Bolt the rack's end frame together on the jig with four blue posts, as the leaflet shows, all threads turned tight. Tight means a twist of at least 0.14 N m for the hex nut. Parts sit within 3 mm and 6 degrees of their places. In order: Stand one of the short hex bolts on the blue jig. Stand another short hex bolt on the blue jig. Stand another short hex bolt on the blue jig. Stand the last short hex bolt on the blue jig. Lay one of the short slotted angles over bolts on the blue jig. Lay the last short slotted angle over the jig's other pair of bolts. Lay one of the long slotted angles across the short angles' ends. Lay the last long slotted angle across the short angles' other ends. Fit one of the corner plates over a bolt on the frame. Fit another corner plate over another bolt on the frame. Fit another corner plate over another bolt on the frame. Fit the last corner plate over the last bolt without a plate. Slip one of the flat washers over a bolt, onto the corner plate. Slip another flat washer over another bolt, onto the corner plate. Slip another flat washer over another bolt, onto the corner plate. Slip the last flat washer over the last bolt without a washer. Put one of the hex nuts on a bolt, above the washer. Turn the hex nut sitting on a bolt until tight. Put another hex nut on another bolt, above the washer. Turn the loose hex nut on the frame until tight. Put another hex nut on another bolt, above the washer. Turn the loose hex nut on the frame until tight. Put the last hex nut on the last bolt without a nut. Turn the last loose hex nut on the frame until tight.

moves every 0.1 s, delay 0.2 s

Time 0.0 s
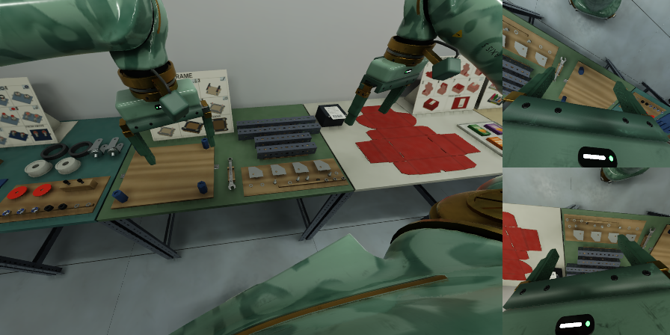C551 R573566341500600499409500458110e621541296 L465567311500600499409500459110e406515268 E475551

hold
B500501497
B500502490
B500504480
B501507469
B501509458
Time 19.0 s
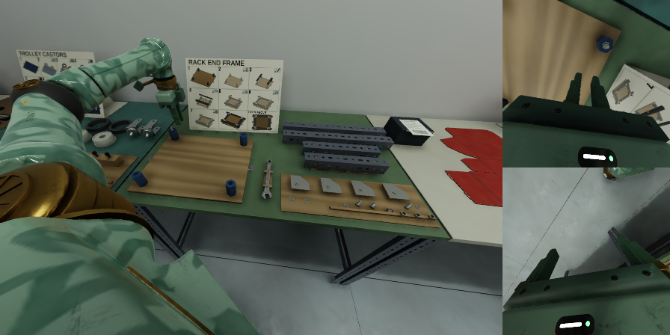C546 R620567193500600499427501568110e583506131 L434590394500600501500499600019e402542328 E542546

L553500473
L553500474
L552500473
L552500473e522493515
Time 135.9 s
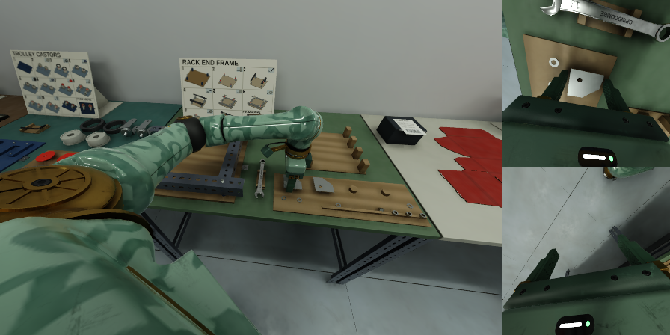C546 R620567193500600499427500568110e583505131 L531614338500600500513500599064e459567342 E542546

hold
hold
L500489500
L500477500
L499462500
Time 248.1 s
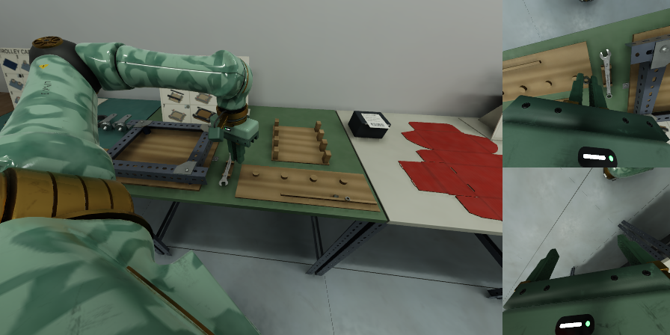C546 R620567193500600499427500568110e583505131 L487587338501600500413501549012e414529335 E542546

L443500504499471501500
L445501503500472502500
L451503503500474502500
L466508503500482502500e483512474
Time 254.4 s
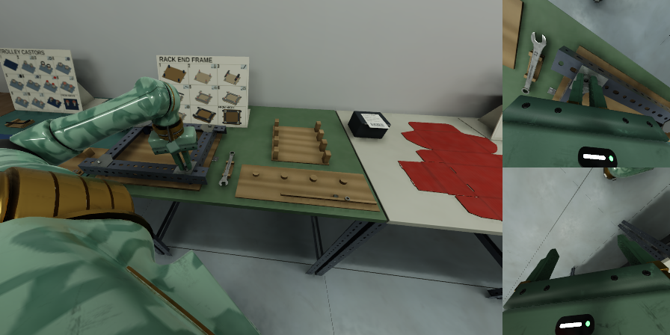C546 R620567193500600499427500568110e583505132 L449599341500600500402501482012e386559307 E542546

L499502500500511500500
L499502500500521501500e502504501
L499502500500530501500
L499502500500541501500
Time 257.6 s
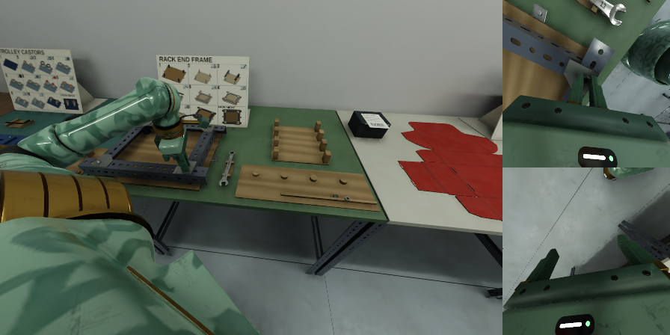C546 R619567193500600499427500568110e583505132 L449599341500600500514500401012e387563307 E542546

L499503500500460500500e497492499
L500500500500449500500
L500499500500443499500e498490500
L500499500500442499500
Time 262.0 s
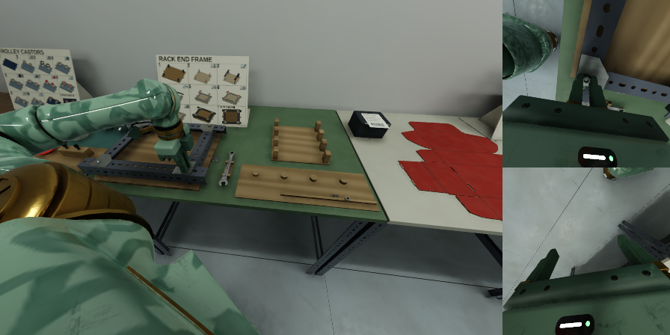C546 R619566193500600499427500568110e583505131 L449599341501600500520500598012e384549307 E542546

L499500501501556501500e501508500
L499500501501555501500
L499500501501555500500e500509498
L499500501500555500500
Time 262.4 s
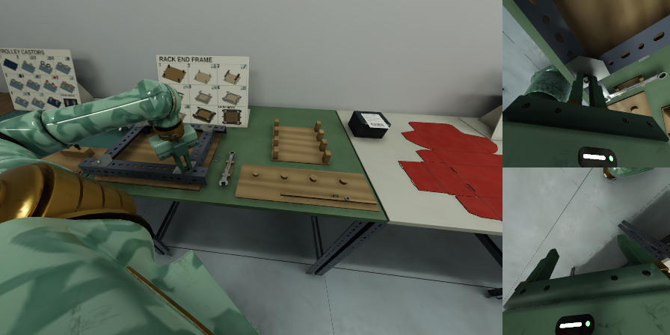C546 R619567193500600499427500568110e583505132 L449600341500600500585500553012e385552307 E542546

L499500501501556500500e501509499
L499500501501556501500
L499500501501555500500e502511499
L499500501501556500500
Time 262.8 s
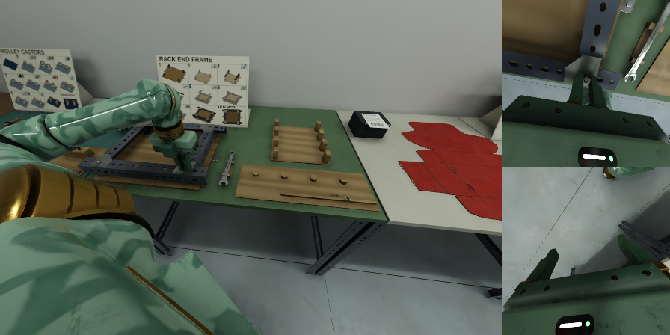C546 R619566193500600499427500568110e583505131 L449599341500600500597500476012e385555307 E542546

L500500501501556500500e503512500
L500501501501552501500
L500500501500533500500
L500500500500513500500
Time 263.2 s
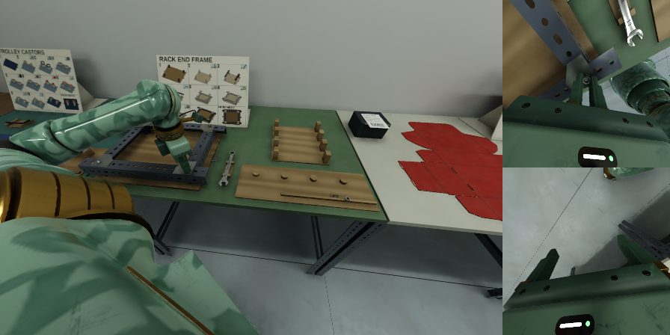C546 R620567193500600499427500568110e583505132 L449600341500600500550500413012e386559307 E542546

hold
hold
L500500500500488499511e499502498
L500499500500474499500
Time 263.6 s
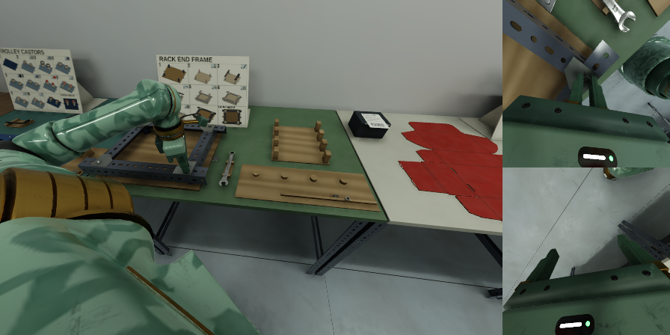C546 R620567193500600499427500568110e583505131 L449600341500600500532500405012e387560307 E542546

L500499500500459500500e498494500
L500499500500449500500
L500500500500444500500e499491501
L499500500500443500500
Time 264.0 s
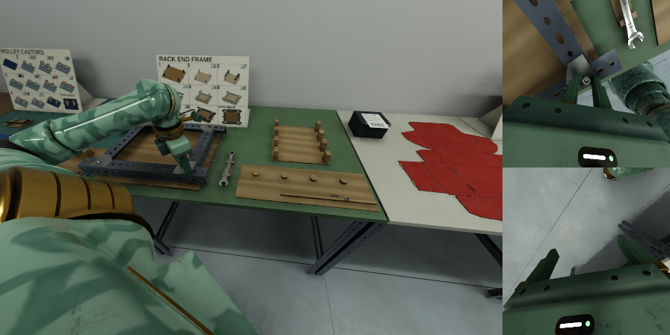C546 R620567193500600499427500568110e583505131 L449600341500600500569500427023e386559307 E542546

L499499500500442500500e498491500
L500499500500442500500
L500500500500442499500e500495500
L500500500500443499500
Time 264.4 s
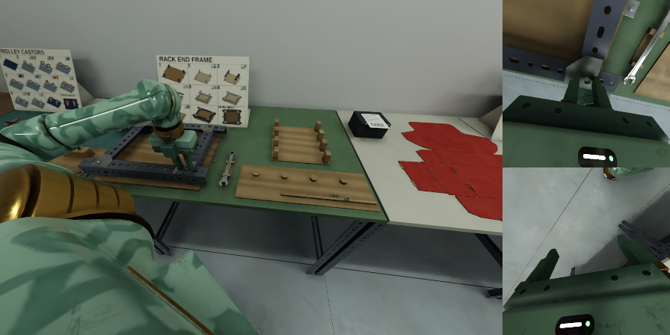C546 R620567193500600499427500568110e583505131 L449600341500600500600500502023e385555307 E542546

L499499499500443500500
L500499499499442500500e500493501
L500500500500442500500
L500500500500442499500
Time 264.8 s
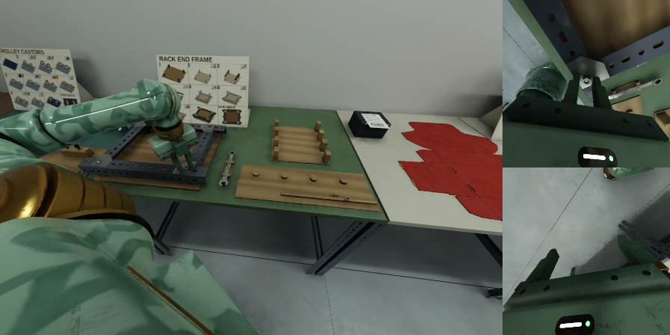C546 R620567193500600499427500568110e583505131 L449600341500600500566500575023e385551307 E542546

L499500500500442499500e499494499
L500499500500442499500
L500499500499443500500e501496502
L500500499499443500500
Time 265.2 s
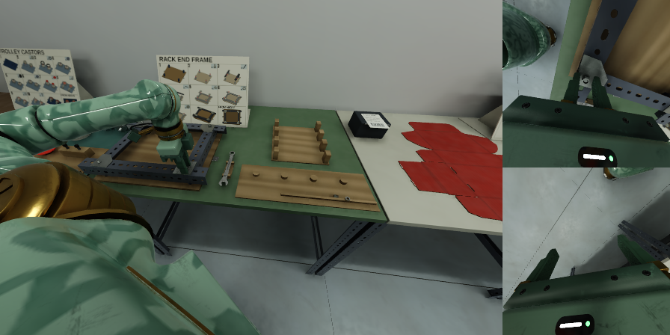C546 R620567193500600499427500568110e583505131 L449600341500600501488500599023e384549307 E542546

L500500500500442500500
L500500500500442499500e500495500
L500499500500442499500
L499499500500442499500e500497499
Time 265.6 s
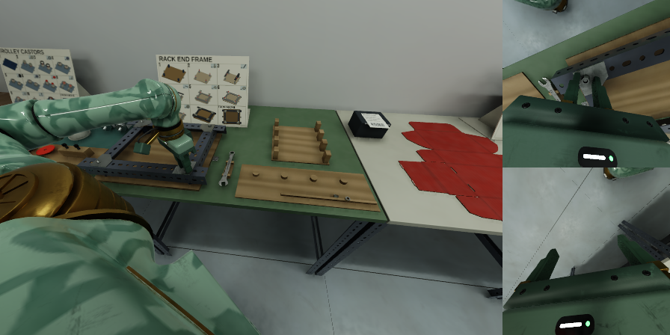C546 R619566193500600499427500568110e583505131 L449600341500600500418500558023e384546307 E542546

L499500499500442500500
L500499500500442500500
L500499500500443499500e500496500
L500500500500446499500
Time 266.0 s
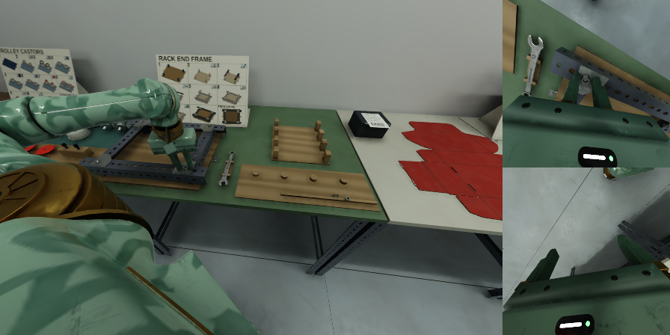C546 R619566193500600499427500568110e582505131 L448599341500600500403500478023e384544307 E542546

L500500500500466499500
L500500500500486500500
hold
hold
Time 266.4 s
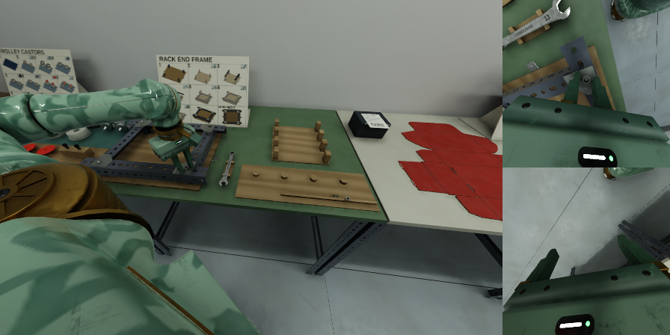C546 R620567193500600499427500568110e583505131 L449600341500600500433500425023e384542307 E542546

L499499499500512500486
L500499499500525500500e499504499
L500500499500539500500
L500500499500548500500
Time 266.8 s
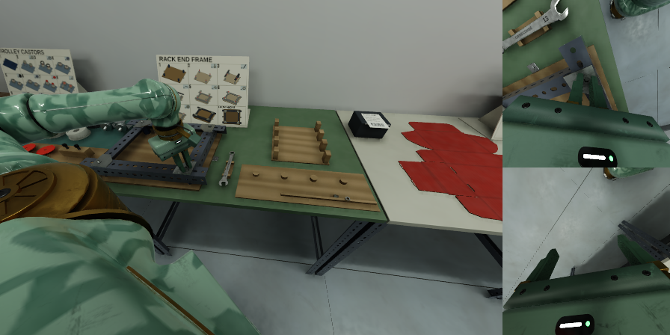C546 R619567193500600499427500568110e583505131 L449600341500600500426500433012e384542307 E542546

L500500499500553501500e499506500
L499500499500553501500
L499500499500553501500
L499500499500553501500e500506500
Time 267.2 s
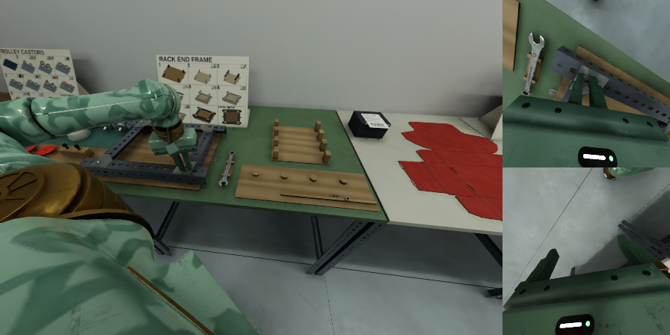C546 R620567193500600499427500568110e583505131 L449600341500600500400500495012e384544307 E542546

L499500499500554501500
L499500499500554501500
L498500500500553501500e501506501
L498500500500553501500
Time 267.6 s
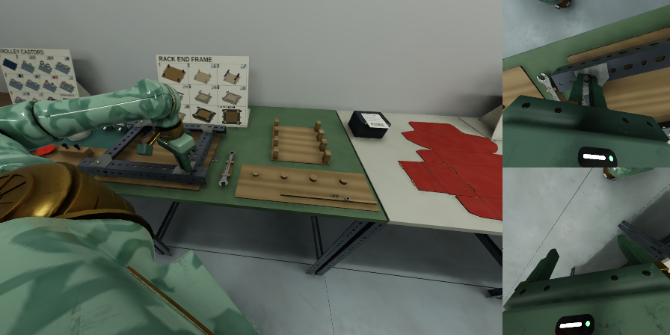C546 R619567193500600499427500568110e583505131 L449600341501600500425500566012e384546307 E542546

L498500500500553501500
L498500500501554501500e500506500
L498500500501554501500
Re501500500 L498500500501553501500e501508500
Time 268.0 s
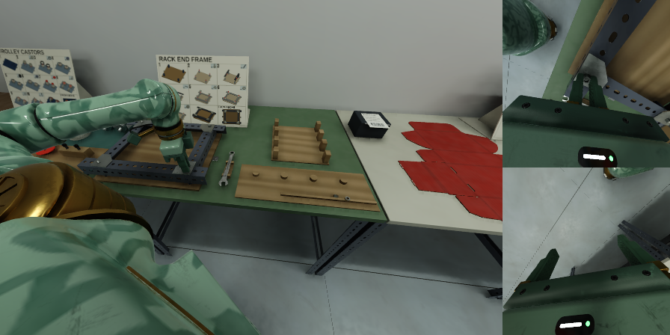C546 R619567193500600499427500568110e582505131 L449600341501600500492500600012e384548307 E542546

L498500501501553501500
L498500501501553501500e502508500
L498500501500553501500
L498500501501553501500
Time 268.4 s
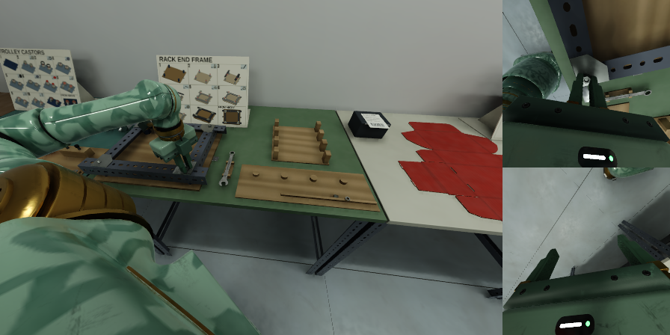C546 R620567193500600499427500568110e583505132 L449600341501600500565500576012e385551307 E542546

L498500501501553500500e500508498
L499500502501553500500
L499501502501553501500e501508500
L499501502501553501500e501509500
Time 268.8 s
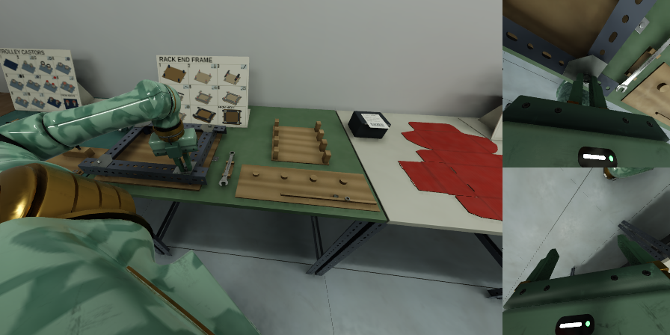C546 R619567193500600499427500568110e583505132 L449600341501600500600499510012e385554307 E542546

L499501501501553500500
L500501501501553500500e502511499
L500501501501553500500
L500501501500550500500e503511500
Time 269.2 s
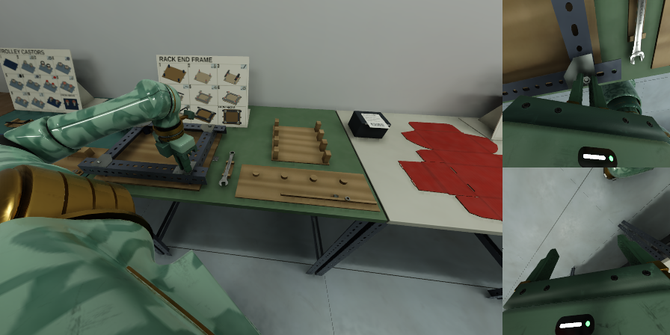C546 R619567193500600499427500568110e583505131 L449600341500600500578500438012e386557307 E542546

L500501501500532500500
L500501501500512500500
hold
hold
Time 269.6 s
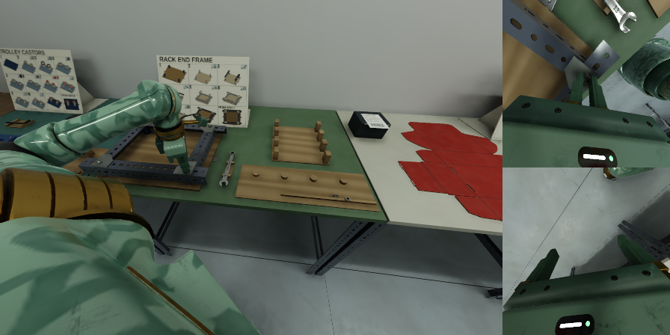C546 R620567193500600499427500568110e583505132 L449600341500600500532500405012e387561307 E542546

L500500501501488500511
L500500500501475499500
L500500500500459499500e498494499
L500499500500448500500
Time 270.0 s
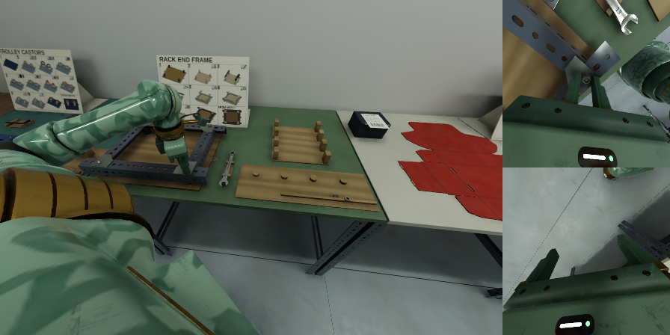C546 R620567193500600499427500568110e583505131 L449600341500600500541500409023e387560307 E542546

L500499500500443500500e500491502
L500499500500442500500
L500499500500442499500e499494500
L499500500500442499500
